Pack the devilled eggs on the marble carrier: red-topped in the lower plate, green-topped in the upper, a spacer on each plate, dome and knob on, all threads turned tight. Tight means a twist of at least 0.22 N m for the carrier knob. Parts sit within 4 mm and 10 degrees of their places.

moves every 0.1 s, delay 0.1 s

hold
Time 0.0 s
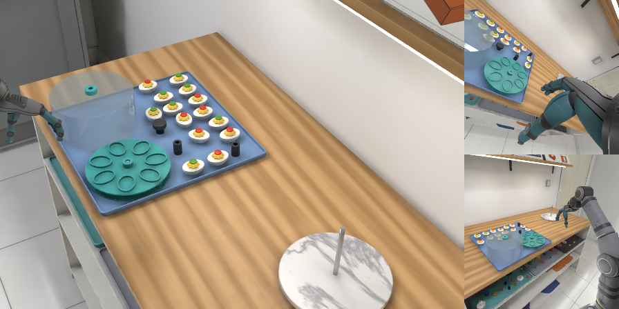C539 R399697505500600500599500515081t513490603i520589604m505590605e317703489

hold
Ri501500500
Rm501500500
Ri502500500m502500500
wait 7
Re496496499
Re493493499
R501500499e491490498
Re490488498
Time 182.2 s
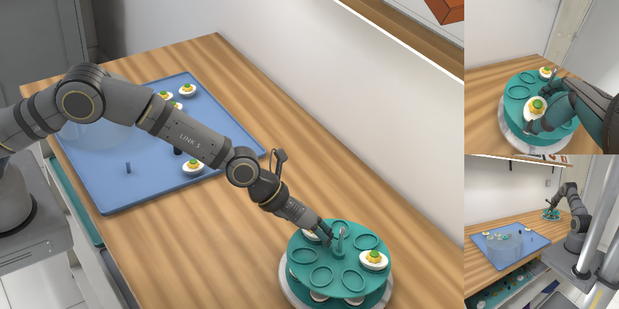C539 R541730473533589531570499428058t512504605i520575606m505575606e435656484

R500494500
R500488500
R499478501
R497471505
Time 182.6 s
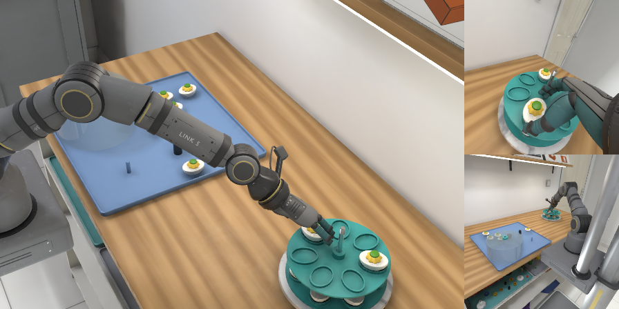C539 R541728473534589531570499428061t513503605i520576605m505576606e435655483

R491468518501499500500
R485471533501498499500
R478478546501497499500
R474484554501498499500
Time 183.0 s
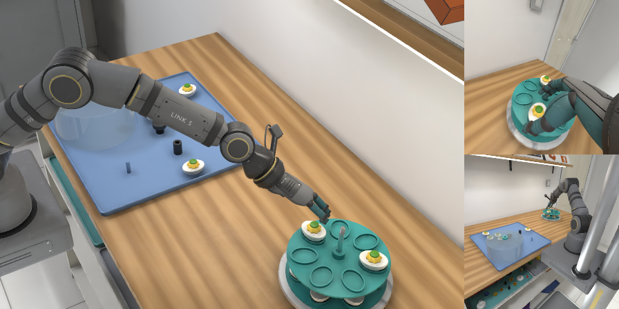C539 R538718479534588533571499429061t513503605i520576605m505576606e430649486

R472490558501498499500
R471494559501498499500
R471497559502498499500
R471499559501498500500e476491530
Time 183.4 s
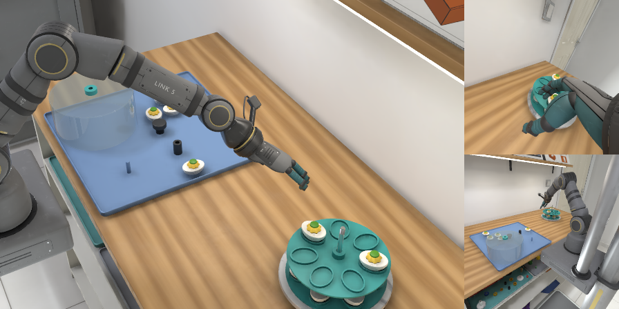C539 R528715499534587534573498431061t513503605i520576605m505576606e422642497

R471501560501498500500
R471502560501498500500
R471504560501498500500
R471504559501498499500
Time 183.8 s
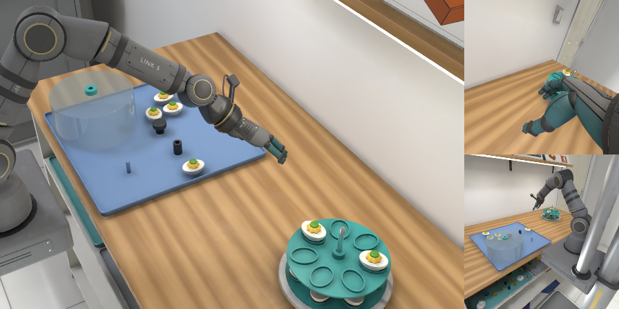C539 R518715519534587537574499433061t513503605i520576605m505576606e413640508

R471505559501498499500
R471506559501498499500
R471506560501498499500
R471507559501498500500
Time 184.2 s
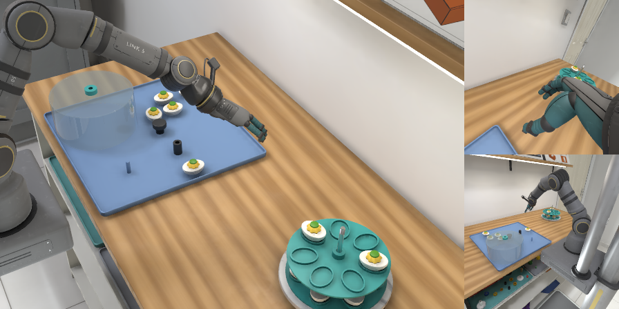C539 R508717540534586538576499435061t513503605i520576605m505576606e405641518

R471507559502498500500
R471509559
R472510559501498499500e484514521
R472510559501498499500
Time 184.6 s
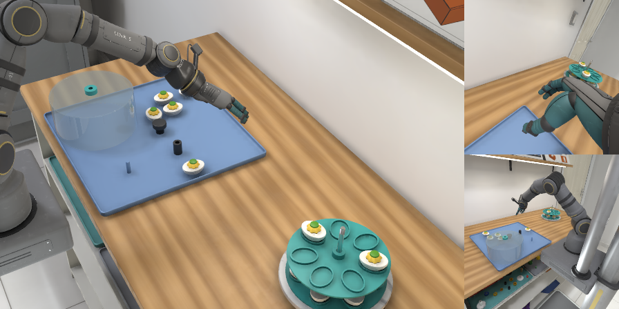C539 R498719560534585540577500436061t513503605i520576605m505576606e398644526

R472510559501498499500
R471511558501498499500
R471512558501498499500
R472513558502498499500
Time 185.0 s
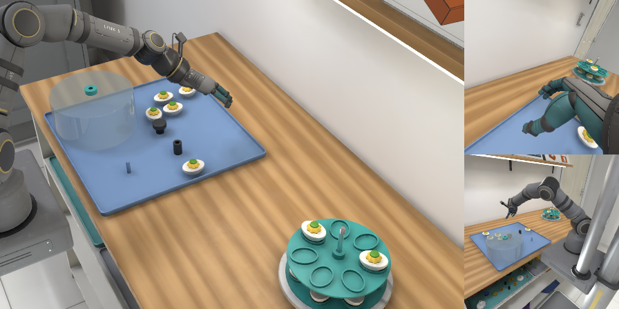C539 R488723580534584542578499438061t513503605i520576605m505576606e393650534

R472514558502498499500
R472515557502498499500
R472517557502498499500
R472518556502497500500
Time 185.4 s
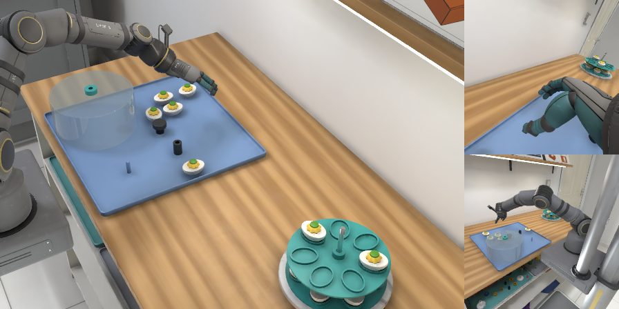C539 R478728600534583544580499439061t513503605i520576605m505576606e390659541

R474520553
R477521547501497500500
R483522536502498499500
R487521525
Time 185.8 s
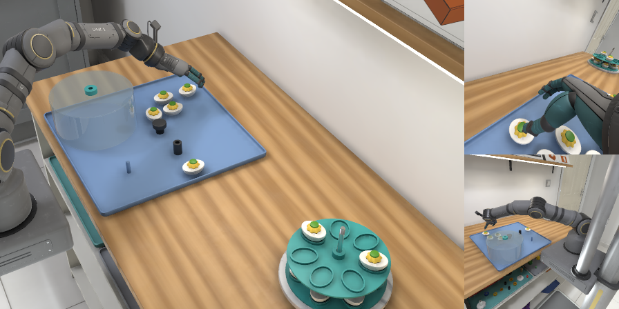C539 R470735618533583545581500441061t513503605i520576605m505576606e392673546

R493515513
hold
R500502501
hold
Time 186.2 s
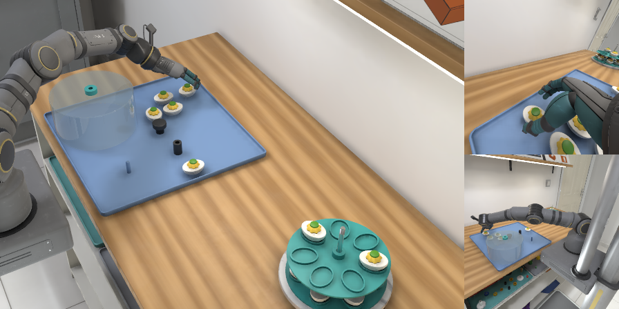C539 R467740623533582547581500442061t513503605i520576605m505576606e393681548

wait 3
R501499499
hold
hold
R501504499t500505500i500496500m500495500
R501509499
R501514499t500505500i500496500m500495500
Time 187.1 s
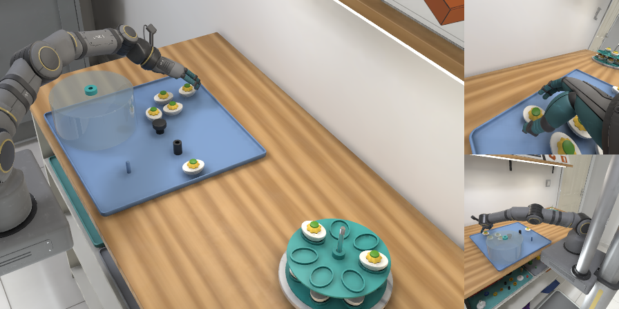C539 R467740623533582547582500442059t513503605i520576605m505575606e393682548

R501516499t500502500i499499500m500499500
R501516499t500502500i499499500m500499500
R501514499t500501500
Rt500502500i500499500m500498500
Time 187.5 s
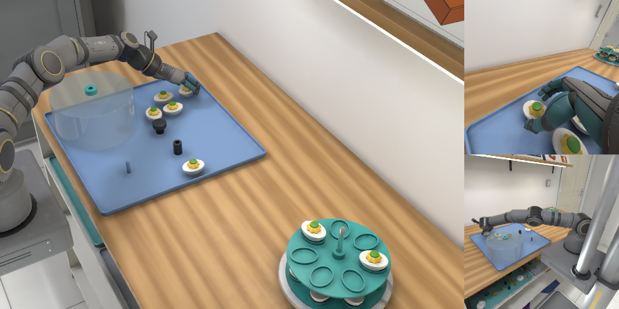C539 R467745623533582547582500442051t513508605i520572605m505571606e394685548

R500504499t500501500i500498500m500499500
Rt500503500i500499500m500498500
Rt500499500i500499500m500500499
Rt500499500
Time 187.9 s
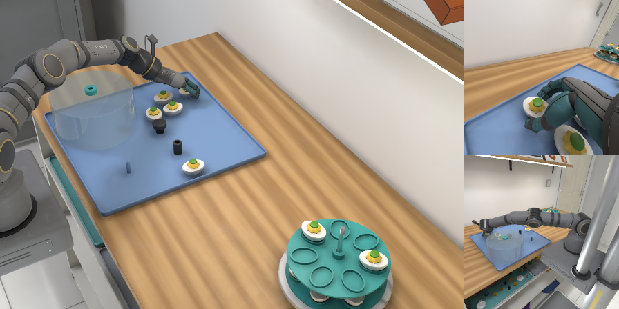C539 R467748623533582547582500442047t513510605i520571605m505569606e394687548

Rm500501500
Rt500505500i500495500m500495500
Rt500505500m500495500
Rt500505500i500495500m500495500
Rt500504500i500495500m500496500
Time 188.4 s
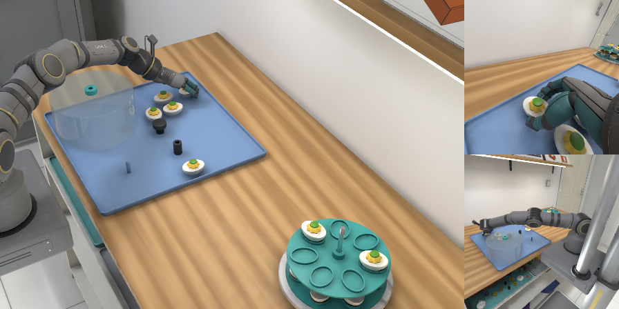C539 R467748623533582547582500442041t513513605i520566605m505565605e394687548

Rt500502500i500499500m500499500
Rt500502500i500499500m500499500
R501496499t500503500i500499500m500499500
R501490499
R502482497i500498500m500498500
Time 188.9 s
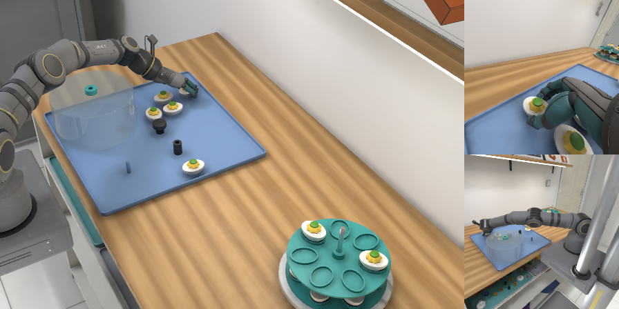C539 R467748623533582547582500442036t513515605i520564606m505563605e394686548

R503473493500499500500t500503500
R508467481i500498500m500498500
R515466465m500498500
R521469451499499500500i500498500
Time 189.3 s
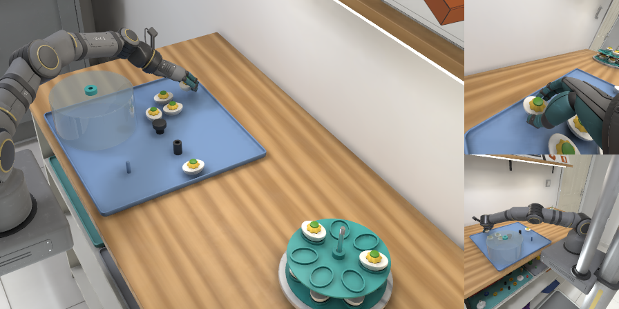C539 R469740621533582547582500443034t513516605i520563606m505562605e392679548

R524474442m500498500
R525479438499499501500
R526483436500499501500
R526485435500499501500i500498499e503464477
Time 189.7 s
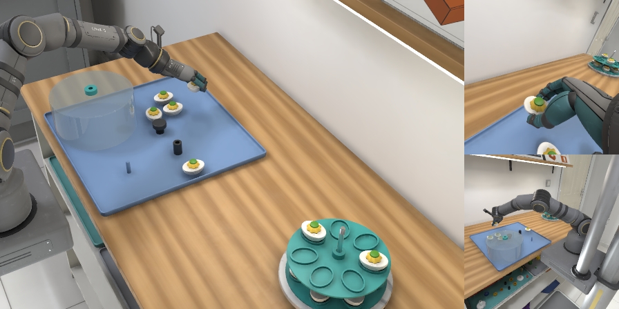C539 R476730604532582547583500444033t513516605i520562606m505561606e388662542

R527487435500499500500e506468477
R527488435500499500500
R527490435i500499500
R527490435499499500500
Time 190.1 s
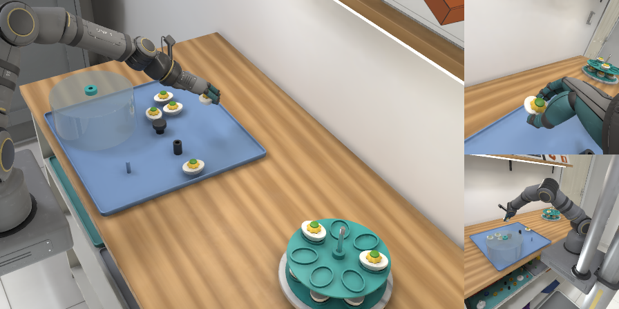C539 R485726582531582548584500445032t513516605i520561605m505561606e390650535

R527491435499499500500
R527492435
R528493435500499500500
R527493435
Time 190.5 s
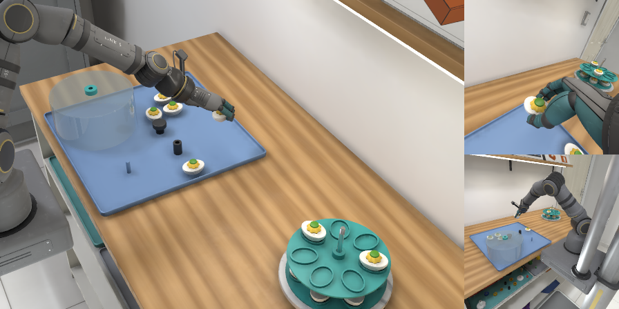C539 R494723560531582548585500447032t513516605i520561605m505561606e394644527

R527494435500499500500
R527494435500498500500
R527495435
R528495435
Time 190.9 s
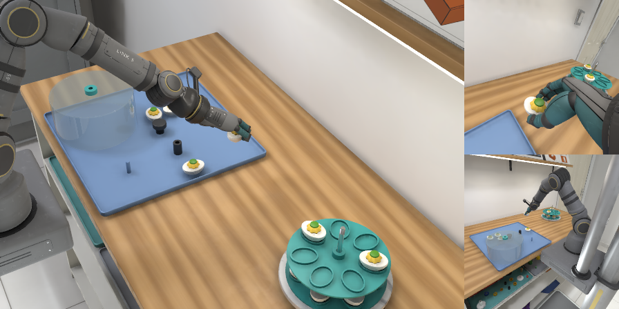C539 R503721538530582549585500448032t513516605i520561605m505561606e402639517

R528495435500499500500
R527496438
R524496441500499500500
R522497446500499500500
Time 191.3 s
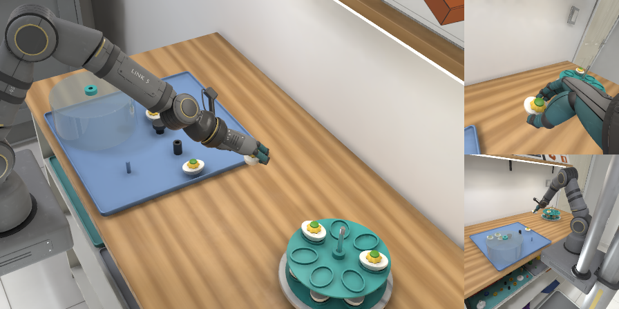C539 R513720517529582549586500449032t513516605i520561605m505561606e412636500

R520498450
R519498453500499500500e513512430
R519498455e510518428
R522496450501499499500e507527424
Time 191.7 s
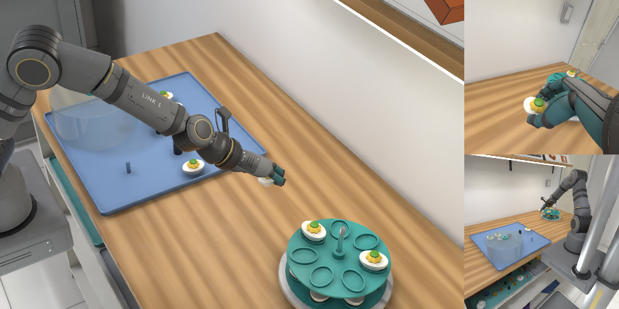C539 R519720500528583549587500450032t513516605i520561605m505561606e418638480

R525496444
R527497438
R527499435501499499500
R527501434
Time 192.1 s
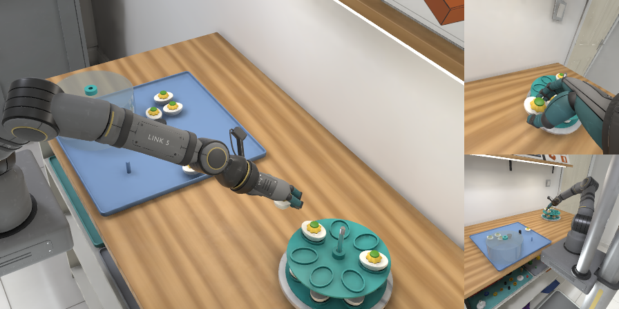C539 R527719482527583549587500451032t513516605i520561605m505561606e421649456

R527504434501498499500
R526507437
R524511441500498500500
R519515453
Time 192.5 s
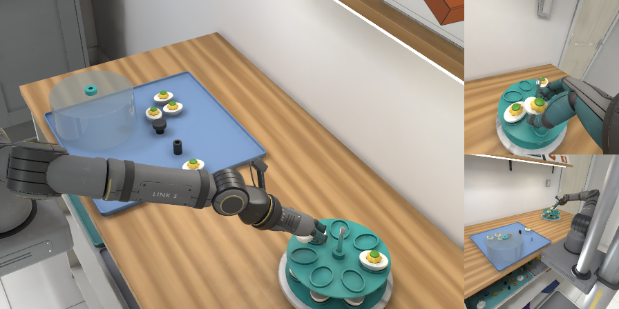C539 R537720460527582551588500453032t513516605i520561605m505561606e423667442

R514518466
R508514480
hold
hold
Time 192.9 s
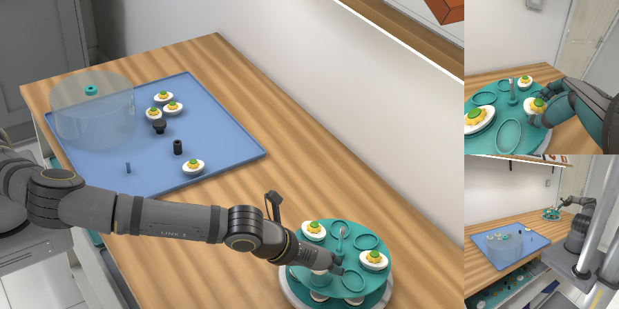C539 R542725447526582551589501454032t513516605i520561605m505561606e428680441

R501500500
hold
hold
hold
hold
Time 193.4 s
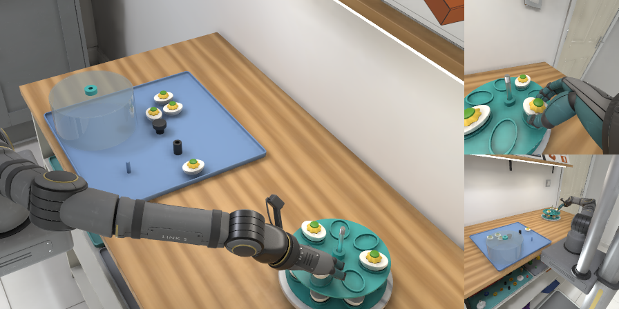C539 R543726446526582551589500454032t513516605i520561605m505561606e428681441

hold
R499500501
R499500502
hold
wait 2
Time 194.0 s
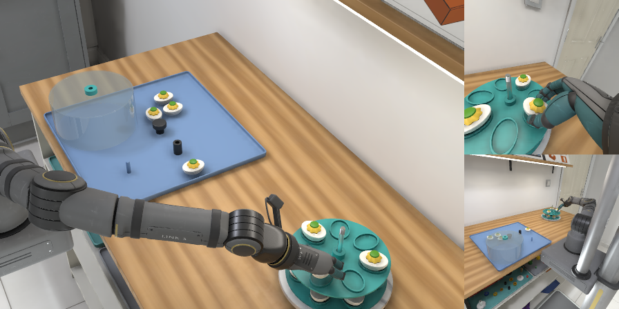C539 R542726446526582551589500454032t513516605i520561605m505561606e428680441

hold
hold
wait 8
R500502500498501499500e498500498
R500505501496503498500e497497497
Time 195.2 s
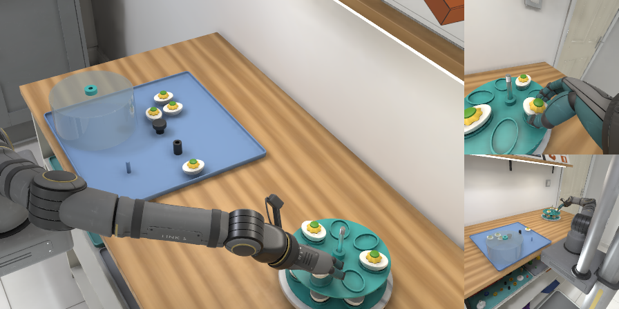C539 R542726446526582551589500454032t513516605i520561605m505561606e428680441

R500508501495503497500e497496497
R500508501
R500508501498501499500
R500507500
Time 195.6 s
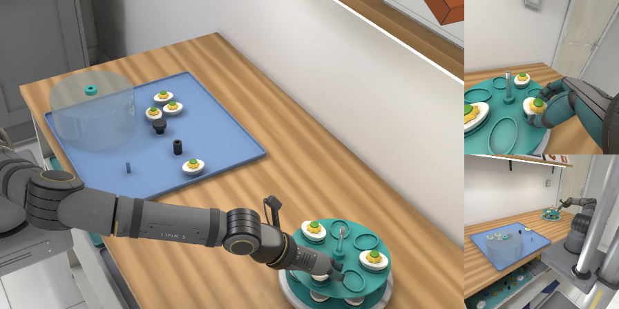C539 R543728446530584546587496451032t513516605i520561605m505561606e427679440

hold
hold
hold
hold
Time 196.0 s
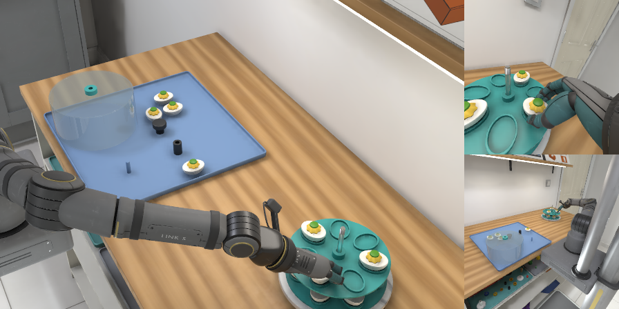C539 R543730446530584545587495451032t513516605i520561605m505561606e427680440

R500500501
hold
hold
hold
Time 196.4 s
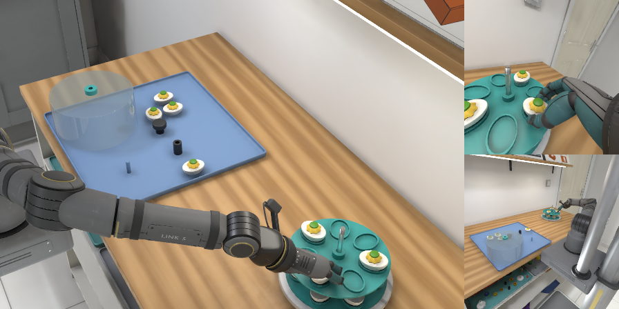C539 R543730446530584545587495451032t513516605i520561605m505561606e427680440

Rt500501499i500501500m500500499
Rt500497500i500504500m500504500
Rt500493500i500507500m500508500
Rt500493500i500507500m500508500
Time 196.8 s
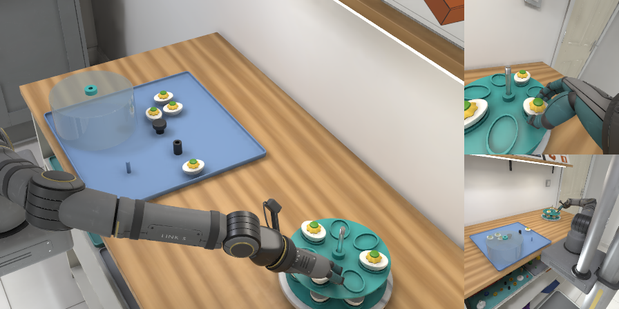C539 R543730446530584545587495451035t513515605i520563605m505563605e427680440

R500499500m500505500
R500495500
R500489500
R500480501
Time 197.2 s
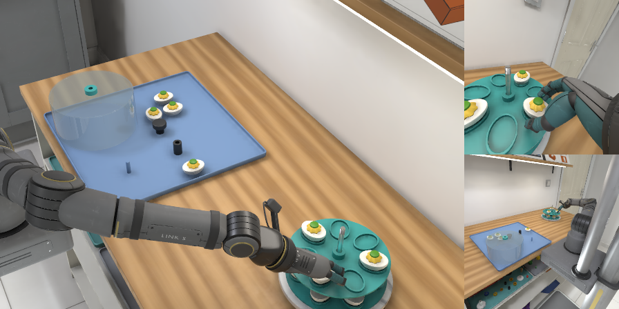C539 R543730446530584545587495451048t513509605i520570605m505570605e427680440

R500473501
R500471501
R500474500
R500482500
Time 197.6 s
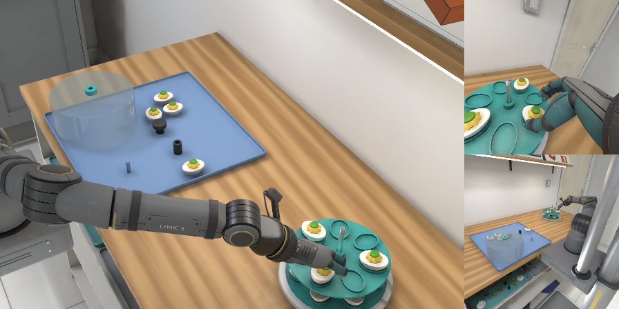C539 R542722446530584545587495451049t513509605i520570605m505570605e427676441

hold
hold
hold
R501499501
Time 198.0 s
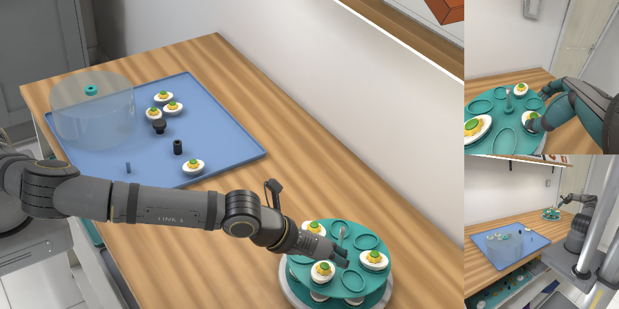C539 R542718446530584545587495451049t513509605i520570605m505570605e426674441

hold
hold
B500497500
B500489500
B500477500
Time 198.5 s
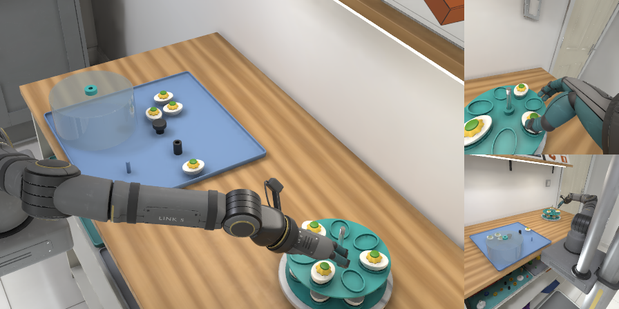C539 R543718446530584545587495451049t513509605i520570605m505570605e427674441

B500464500
B500454500
R501501498 B500446501
B500440501
